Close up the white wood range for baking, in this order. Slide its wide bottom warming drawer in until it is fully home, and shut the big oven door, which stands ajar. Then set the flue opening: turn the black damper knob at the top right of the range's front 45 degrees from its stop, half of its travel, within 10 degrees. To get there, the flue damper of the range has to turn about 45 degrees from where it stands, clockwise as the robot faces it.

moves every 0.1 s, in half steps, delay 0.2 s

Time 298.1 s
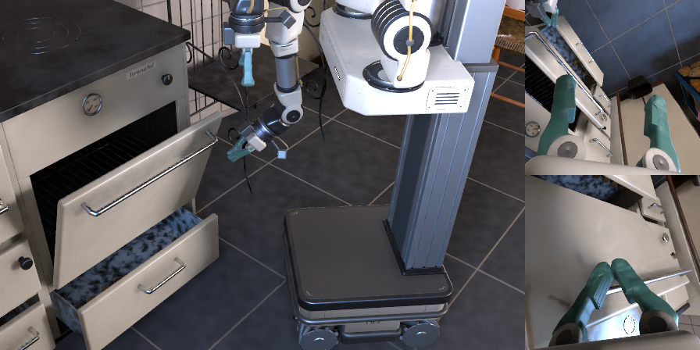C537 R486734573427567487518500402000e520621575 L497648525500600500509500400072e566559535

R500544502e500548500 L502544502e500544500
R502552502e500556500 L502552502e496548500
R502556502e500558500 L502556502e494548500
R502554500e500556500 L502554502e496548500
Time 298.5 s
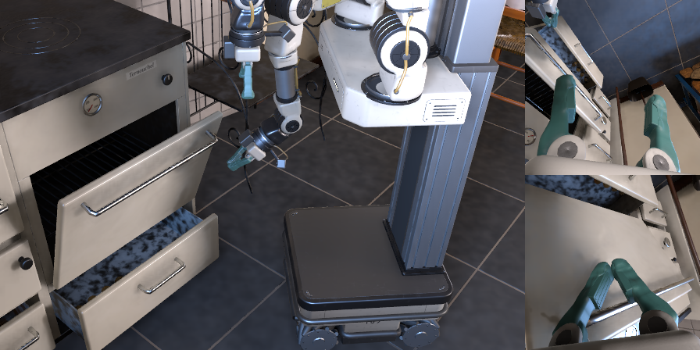C537 R486743573427567487518500402000e520629575 L497656525500600500509500400072e566567535

R500548500e500550500 L502548502e500548500
R500544500e500546500 L502544502e502548500
R500544502e500546500 L502544502e502548500
R500544502e500546500 L500544502e500548500
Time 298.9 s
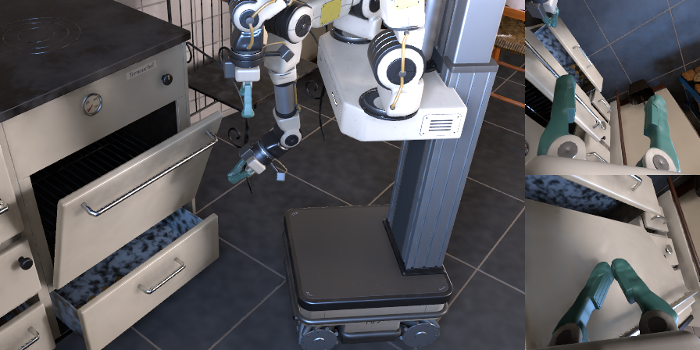C537 R486752573427567487518500402000e520638575 L497665525500600500509500400072e565574535

R500546502e500548500 L500546500e500548500
R502548500e500550500 L502548500e500548500
R502548500e500552500 L502548500e500548500
R502546500e500550500 L502546502e500548500
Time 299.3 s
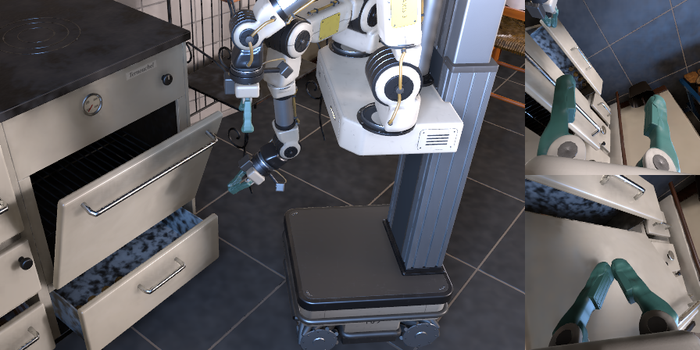C537 R486762573427567487518500402000e520649575 L497676525500600500509500400072e565585535

R500546500e500548500 L500546502e500546500
R500544500e500548500 L502544502e500546500
R500544502e500546500 L502544502e500546500
R502544502e498548500 L502544502e500546500
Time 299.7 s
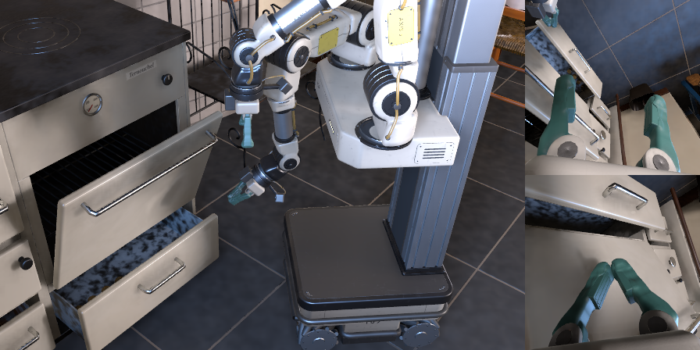C537 R486770573427567487518500402000e520656575 L497684525500600500509500400072e565592535

R502544502e498546500 L502544502e500546500
R500546500e500548500 L502546500e500546500
R500544500e500546500 L500542500e500546500
R500544500e500546500 L500544502e500546500
